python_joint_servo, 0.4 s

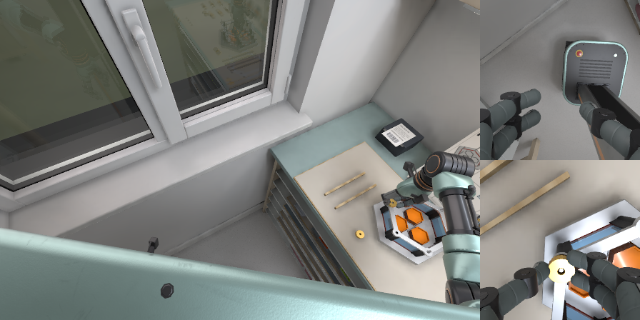R joints 11 31 77 30 -90 75, 466 -453 103, -1 0 -100, 15 -99 0, 17, tips 0 -18 145, 12 15 146, -12 17 146. L joints -55 1 136 1 -81 91, 132 240 107, 0 0 -100, 0 -100 0, 38, tips 0 28 146, 12 -27 147, -12 -27 147. Torso joints 930. Base. Camera 120 9 826, 51 8 -86, 15 -99 0
right.servo_j([0.198, 0.534, 1.340, 0.523, -1.573, 1.301])
right.gripper.move(0.017)
right.move_thumb(0.000, -0.018, 0.145)
right.move_index(0.012, 0.015, 0.146)
right.move_middle(-0.012, 0.017, 0.146)
left.servo_j([-0.963, 0.021, 2.371, 0.010, -1.408, 1.587])
left.gripper.move(0.038)
left.move_thumb(0.000, 0.028, 0.146)
left.move_index(0.012, -0.027, 0.147)
left.move_middle(-0.012, -0.027, 0.147)
torso.move(0.930)
base.move(0.000, 0.000, 0.000)

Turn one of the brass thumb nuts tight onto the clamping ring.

right.servo_j([0.198, 0.537, 1.339, 0.526, -1.569, 2.213])
right.gripper.move(0.003)
right.move_thumb(0.000, -0.009, 0.141)
right.move_index(0.012, 0.009, 0.144)
right.move_middle(-0.012, 0.009, 0.143)
left.servo_j([-0.964, 0.022, 2.371, 0.011, -1.406, 1.588])
